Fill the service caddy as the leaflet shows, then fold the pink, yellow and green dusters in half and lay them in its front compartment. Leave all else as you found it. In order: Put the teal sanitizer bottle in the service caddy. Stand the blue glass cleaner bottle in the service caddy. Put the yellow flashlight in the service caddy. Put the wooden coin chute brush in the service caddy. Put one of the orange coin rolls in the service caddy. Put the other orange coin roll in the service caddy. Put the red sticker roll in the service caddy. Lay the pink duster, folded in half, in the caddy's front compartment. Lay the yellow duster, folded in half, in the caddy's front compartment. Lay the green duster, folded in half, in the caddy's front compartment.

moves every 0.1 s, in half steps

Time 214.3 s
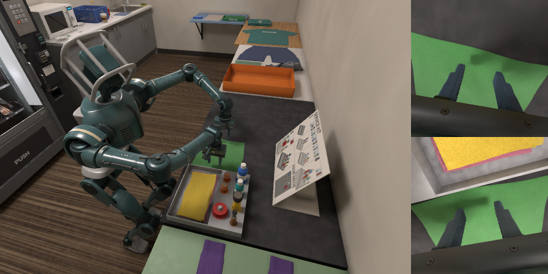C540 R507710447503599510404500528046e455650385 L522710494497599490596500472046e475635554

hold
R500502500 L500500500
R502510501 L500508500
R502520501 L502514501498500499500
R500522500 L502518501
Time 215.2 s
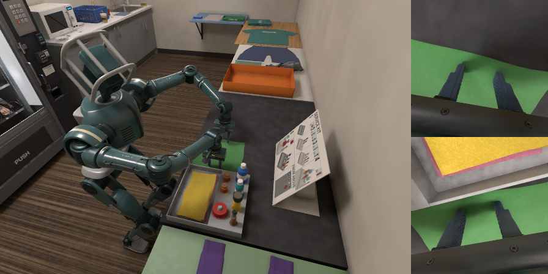C540 R508716447504599510404501528046e455653386 L522715495497599490596500472046e476638554

R500510500 L500510500
R500506500 L500506500
R500504500 L500504500
hold
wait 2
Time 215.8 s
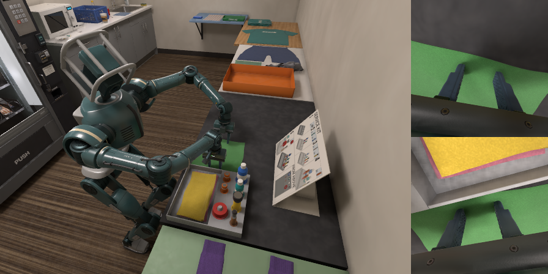C540 R508717447504599510404501528046e455653386 L522716495498599490596499472046e476638554

R500504500500500500494 L500504500500500500494
hold
hold
hold
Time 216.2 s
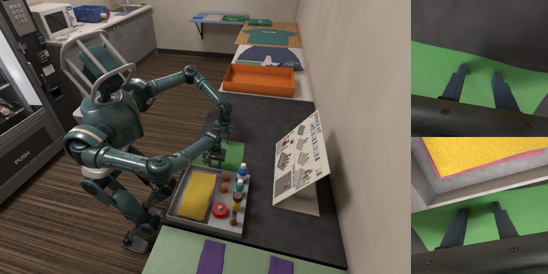C540 R508717447504599510404501528040e455653386 L522716495498599490596499472040e476638554

R500504500500500500496 L500504500500500500496
hold
hold
R501504498500500500495 L500504500500500500495
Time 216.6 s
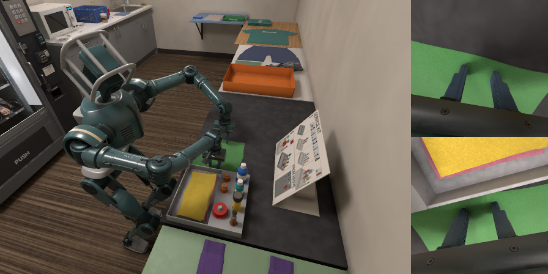C540 R508717447504599510404501528037e455653386 L522716495498599490596499472037e476638554

hold
hold
R501504498500500500495 L500504500500500500495
hold
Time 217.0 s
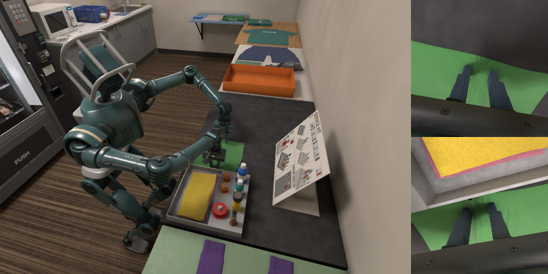C540 R508717447504599510404501528028e455653386 L522716495498599490596499472028e476638554

hold
R500504500500500500495 L502504501500500500495
hold
hold
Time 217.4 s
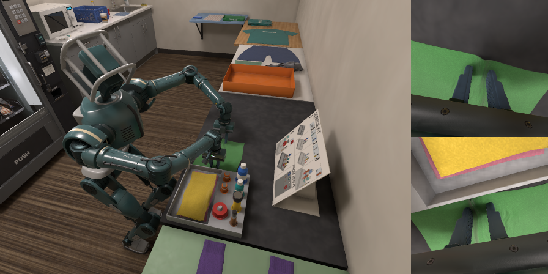C540 R507717447504599510404501528023e455654386 L522716494498599490596499472023e476638554

R501504498500500500496 L502504501500500500496
hold
L500504500
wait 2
R501504498500500500495 L500504500500500500495
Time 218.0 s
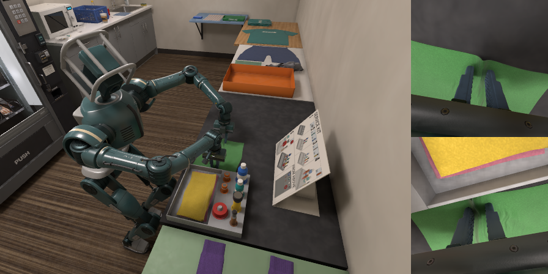C540 R508717447504599510404501528015e455654386 L522716494498599490596499472015e476638554

hold
hold
hold
R500504500500500500495 L500504500500500503495
hold
